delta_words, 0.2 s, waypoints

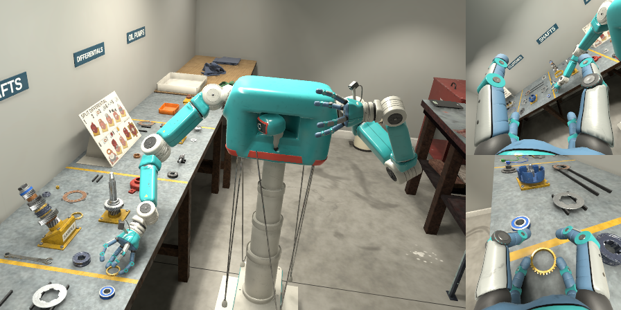R -344 922 1033, -42 45 -79, -47 63 62, 60, tips 0 -34 123, 34 0 123, 0 40 124, -40 0 124. L 286 391 1141, -98 14 12, 11 -12 99, 126, tips 0 73 123, 73 0 123, 0 -73 123, -73 0 123. Base. Camera 957, 3 43 90, 100 -6 0

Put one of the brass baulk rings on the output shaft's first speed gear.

R up 30 tipaway 0 close 15t500500500i500500500m500482496r519500495 L left 1 up 1 B500500500
